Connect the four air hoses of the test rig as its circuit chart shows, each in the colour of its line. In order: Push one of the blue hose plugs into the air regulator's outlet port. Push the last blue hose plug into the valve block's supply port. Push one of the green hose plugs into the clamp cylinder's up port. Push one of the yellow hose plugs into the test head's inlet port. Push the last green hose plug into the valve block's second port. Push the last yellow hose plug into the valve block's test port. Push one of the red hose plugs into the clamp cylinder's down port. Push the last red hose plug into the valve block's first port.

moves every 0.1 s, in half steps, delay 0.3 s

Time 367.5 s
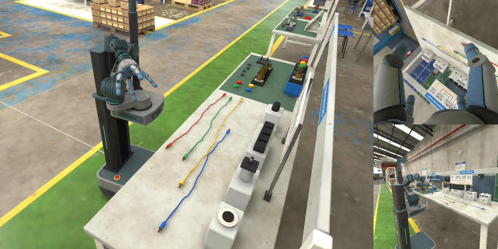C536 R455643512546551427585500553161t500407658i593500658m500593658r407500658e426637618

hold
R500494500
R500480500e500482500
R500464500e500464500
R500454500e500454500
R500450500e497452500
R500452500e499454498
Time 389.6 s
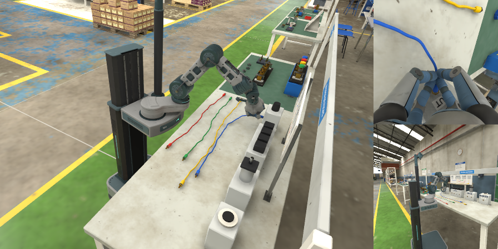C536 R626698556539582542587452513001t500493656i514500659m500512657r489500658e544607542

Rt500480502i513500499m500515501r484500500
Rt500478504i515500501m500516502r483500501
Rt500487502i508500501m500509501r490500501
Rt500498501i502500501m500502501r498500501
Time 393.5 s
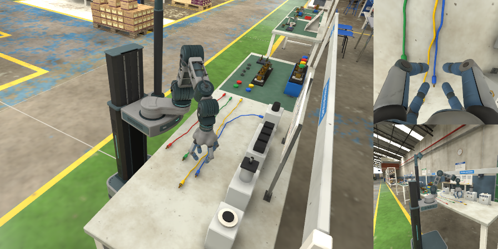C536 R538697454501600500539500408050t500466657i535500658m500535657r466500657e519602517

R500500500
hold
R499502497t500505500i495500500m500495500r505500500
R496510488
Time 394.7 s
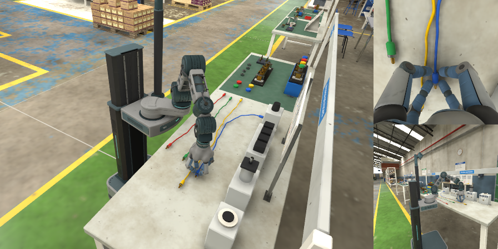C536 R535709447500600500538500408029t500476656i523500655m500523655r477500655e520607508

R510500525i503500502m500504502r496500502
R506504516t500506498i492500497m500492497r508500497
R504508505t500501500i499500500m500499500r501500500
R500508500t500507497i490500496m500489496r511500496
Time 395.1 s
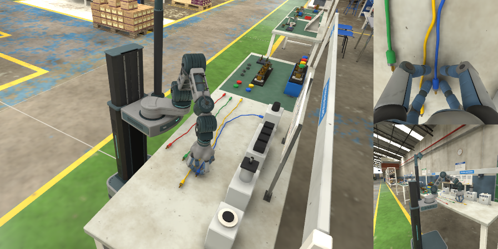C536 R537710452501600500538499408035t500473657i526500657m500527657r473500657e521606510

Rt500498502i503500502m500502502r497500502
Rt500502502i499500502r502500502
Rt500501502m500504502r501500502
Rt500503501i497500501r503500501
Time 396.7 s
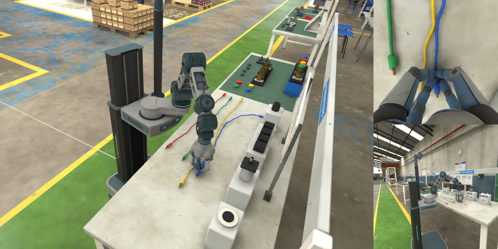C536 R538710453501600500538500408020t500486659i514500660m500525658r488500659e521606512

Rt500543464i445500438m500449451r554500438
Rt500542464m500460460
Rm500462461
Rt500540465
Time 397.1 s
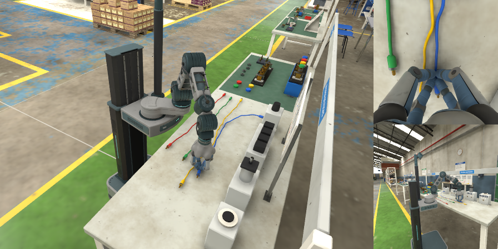C536 R538710453501600500538499408002t500489657i512500659m500510651r490500659e521606512

R497504498
R497496498
R498482499
R500468500
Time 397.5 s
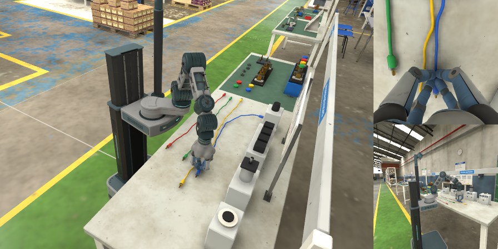C536 R538710453501600500538499408002t500489657i512500659m500510651r490500658e521606512

R500474500
hold
hold
hold
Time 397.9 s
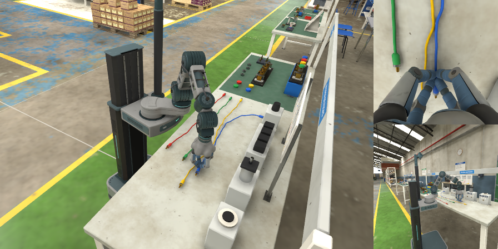C536 R537705453501600500538499408002t500489657i512500659m500510651r490500658e520604514

R507478512495496497500
R513460528490490493500
R520456549479482484500
R525462560472472477500
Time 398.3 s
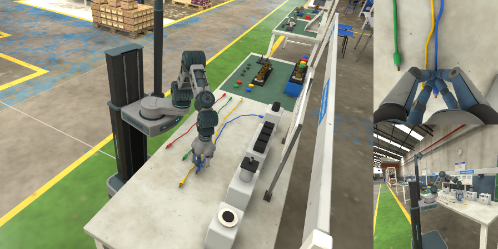C536 R538705453501600499538499408002t500489657i512500659m500510651r490500658e520604514

R528470566468466476500
R531478569467462478500
R535482571468460479500
R536484572472456484500
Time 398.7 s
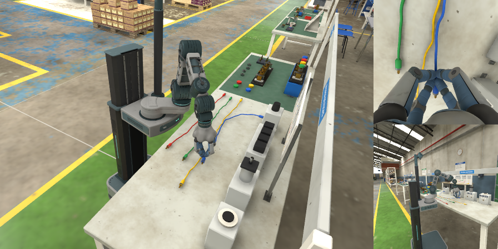C536 R543695465517597481554475419001t500489657i512500659m500510651r490500658e515597537

R540488574479452496500
R544490575485448505500
R549492575489446509500
R550494574491446511500
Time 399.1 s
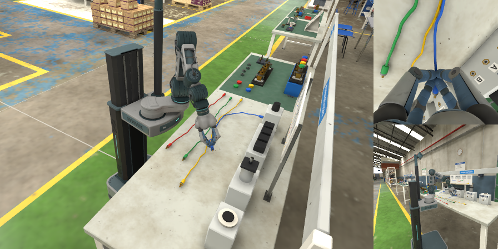C536 R552692480535589471572454448001t500489657i512500659m500510651r490500658e510595556

R551498572493448510500
R553502569497450512500
R555504562506452520500
R556506556511454527500
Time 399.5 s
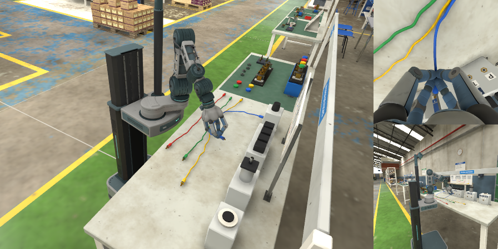C536 R561691495539589477588456479001t500489657i512500659m500510651r490500658e508595563

R561510550516456530500
R567516544520460532500
R574522530521466530500e587528433
R577524515518472524500
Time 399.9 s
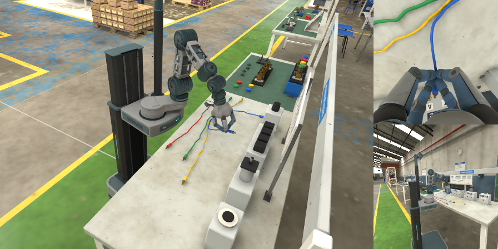C536 R573692508529595494595471510001t500489657i512500659m500510651r490500658e510595560

R565520500510484514500
R548512486
R527504489
hold
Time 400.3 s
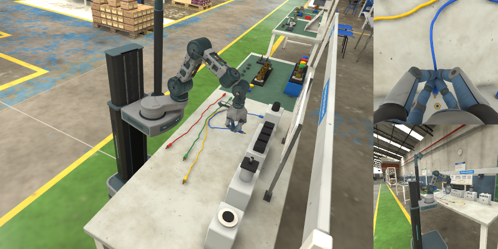C536 R589697514507599512595490531001t500489657i512500659m500510651r490500658e531602544

hold
R498500499
hold
hold
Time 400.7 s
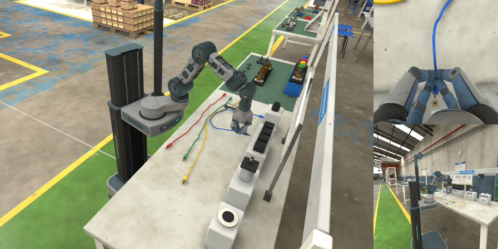C536 R593697513507599512595489531001t500489657i512500659m500510651r490500658e534603542

hold
R506498494500496500500
R513498492500492500500
R515500488
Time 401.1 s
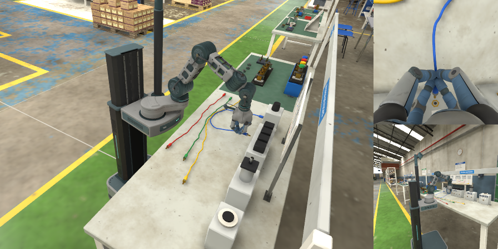C536 R593697513508599512595489531001t500489657i512500659m500510651r490500658e534603542

R514500490500496500500
R512498493
R511498495
R509500494
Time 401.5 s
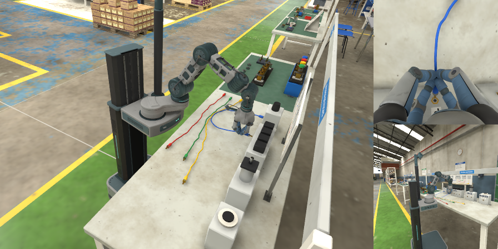C536 R595697511507599512593489535001t500489657i512500659m500510651r490500658e536604539

R509500494
R511500495
R511500495
hold
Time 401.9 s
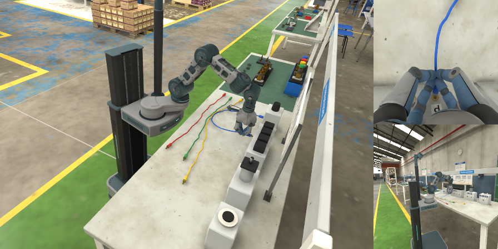C536 R597697509507599512593489535001t500489657i512500659m500510651r490500658e538605538

hold
R502498497
hold
hold
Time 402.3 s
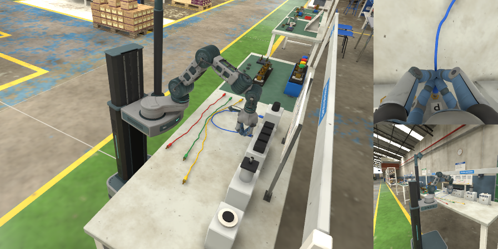C536 R598697509507599512593489535001t500489657i512500659m500510651r490500658e539606537

R505500496497504493500
R509500497494510487500
R511500495492514483500
R511500495492514483500
R513500492
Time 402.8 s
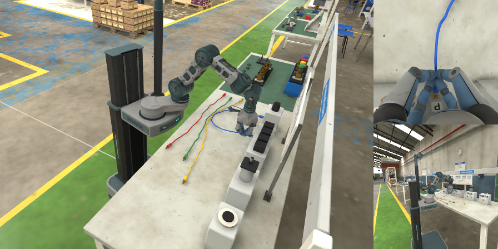C536 R599697509511599510594486532001t500490657i512500659m500510651r490500658e537605538

R517498489496504495500
R522498485
R523496484
hold
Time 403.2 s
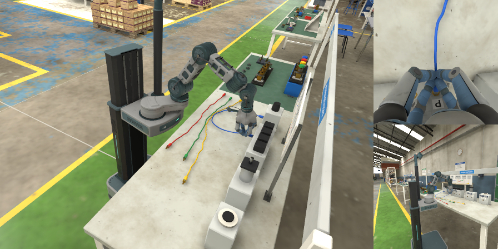C536 R600698509518598507594481527001t500490657i512500659m500510651r490500658e535604541

hold
hold
R509498494
R501498498
R499498502
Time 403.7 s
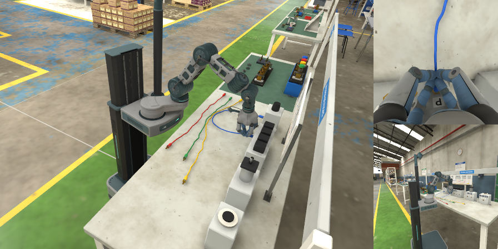C536 R601698508517598507594481527001t500490657i512500659m500510651r490500658e536605540

R497500501
R497500501
Rt500539466
hold
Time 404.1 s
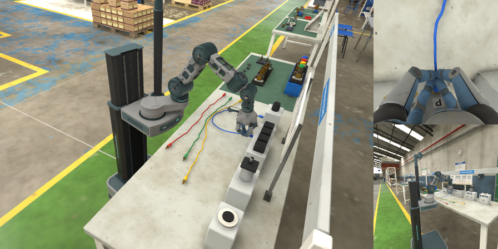C536 R601698508519598506594480527001t500490657i512500659m500510651r490500658e535604541

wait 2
Ri446500439m500462462r552500440
Rt500528478i456500458m500471476r542500459
Rt500505493i485500486m500495496r513500487
Rt500486500i511500497m500514505r487500498
Rt500483501i515500499m500518507r483500499
R500498500t500481504i516500501m500521509r481500501
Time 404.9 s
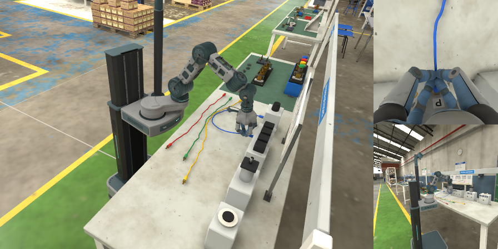C536 R601698508519598506594480527001t500490657i512500659m500510651r490500658e534603541

Rt500492502i509500502m500510504r490500502
Rt500499501i502500501m500502501r497500501
Rt500502500r501500500
Rt500502500r502500500
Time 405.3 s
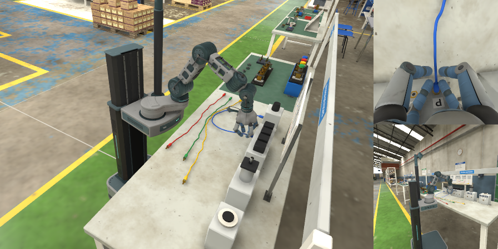C536 R601697508519598505594480527036t500472657i527500657m500527657r473500657e534603541

Ri499500500
Rm500499500
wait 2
R476484508
R450466517499502497500
R430450519494514487500
R421448510489530476500t500494500i506500500m500506500r494500500
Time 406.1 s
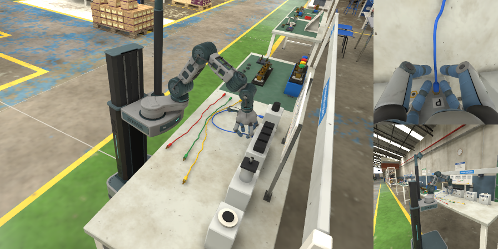C536 R601698508519598505594480527034t500473658i527500658m500526658r474500657e534603541

R413458500489540469500t500492500i508500500m500508500r491500500
R407472492490544467500
R405484481495548471500m500504500r496500500
R405492473503550478500
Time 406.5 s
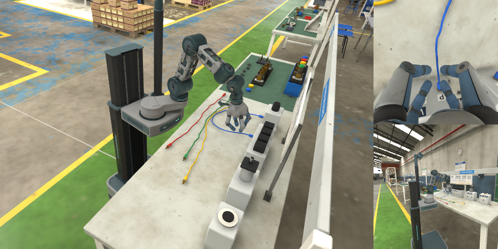C536 R588689511529596499594472518036t500472658i527500658m500527658r473500657e519597554

R407498463510552485500e481500543
R409502457514554493500e493498517
R410508455519554500500e503500499
R416512449522554507500e512500486
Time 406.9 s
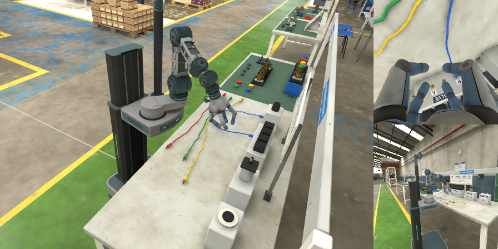C536 R566684506547586481585450482050t500466658i534500658m500534658r466500657e503595574

R422516448524552514500
R427516452526548519500
R432522450528544523500
R436528448530542527500
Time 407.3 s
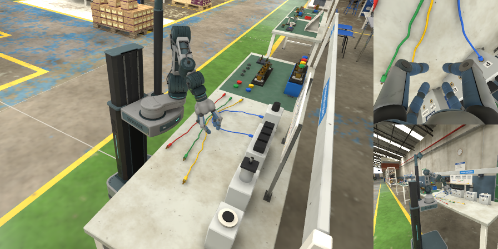C536 R547686496537590476570456444050t500466658i534500658m500534658r466500657e505595571

R439536448532540528500
R442544450529536529500
R458550462520526520500
R474548478511516512500
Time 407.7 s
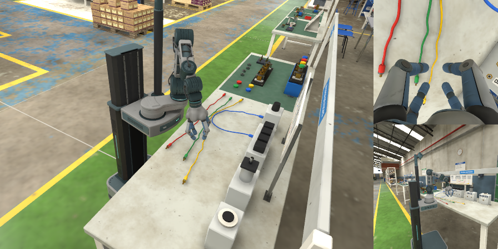C536 R533690487518597485555478420050t500466658i534500658m500534658r466500657e508595560

R488528492
R497510498
R500500500499500502500
hold
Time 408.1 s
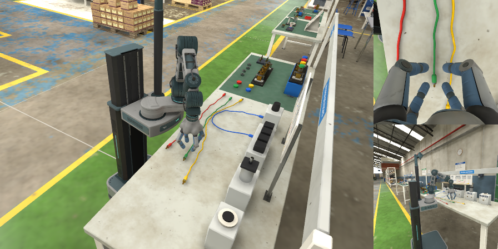C536 R524700480501600500539499408050t500466658i534500658m500534658r466500657e512597540

hold
R500524500500496500500t500505500i495500500m500494500r505500500
R499548502500492500500
R499550502t500505500i495500500m500494500r505500500
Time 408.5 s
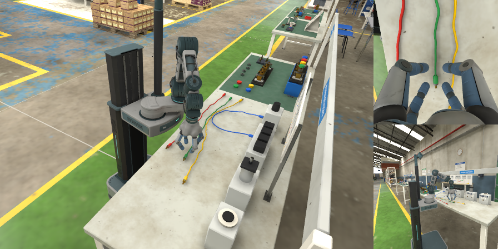C536 R523701479500600500538500408050t500466658i534500658m500534658r466500657e513598539

R500538500t500505500i495500500m500495500r505500500
R500520500t500505499i493500498m500493498r506500498
Rt500516493i476500489m500476489r524500489
R500508500t500530483i457500471m500457470r543500471
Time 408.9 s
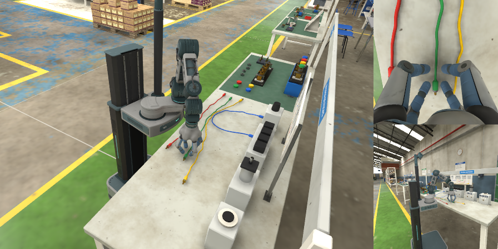C536 R523710479500600500542500409039t500471658i529500658m500528658r471500657e514599534

Rt500536473i451500454m500451453r549500454
Rt500527480i463500466m500460463r541500463
Rt500523485i468500474m500465471r536500471
Rt500518489i474500481m500471478r530500478
